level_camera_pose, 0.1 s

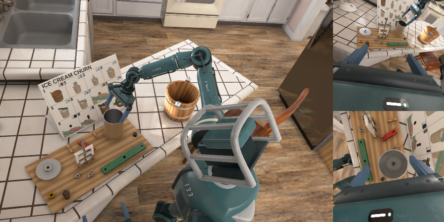R -104 962 806, -36 88 -32, -67 -1 74, 110. L -69 852 294, -27 45 85, 93 -9 35, 110. Base. Camera 1150, 11 75 65, 99 -15 0
R474741452464588468433499574110 L483713323473545585593491535110 B500500500

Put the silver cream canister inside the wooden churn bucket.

hold
